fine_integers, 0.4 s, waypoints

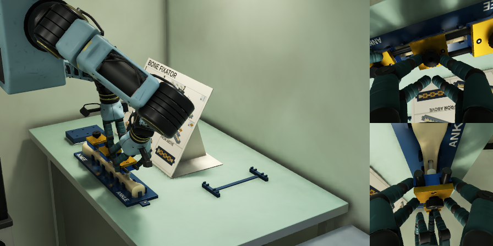R 301 -26 89, -4 59 -81, -100 -1 5, 48, tips 18 -31 131, 19 34 131, -19 29 130, -19 -28 130. L 313 68 113, 8 -2 -100, 28 96 1, 21, tips 18 18 131, 19 -19 131, -19 -8 127, -19 9 128. Base. Camera -315 -1367 795, 48 79 -37, 85 -52 0
30058,-2634,8940,-18674,18866,6611,4825,1822,-3087,13061,1857,3358,13101,-1857,2878,13033,-1857,-2760,13009,31287,6843,11317,4336,30301,-91,2052,1826,1786,13083,1857,-1886,13121,-1857,-798,12738,-1857,888,12771,0,0,0

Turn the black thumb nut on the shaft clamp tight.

30093,-2630,8904,-18682,18856,6568,3311,1828,-2776,13007,1857,2372,12901,-1857,2856,13088,-1857,-2499,12978,30101,5609,11379,18604,24466,-721,577,1825,1317,12975,1857,-1135,12921,-1857,-1284,12956,-1857,1346,12965,1,1,1
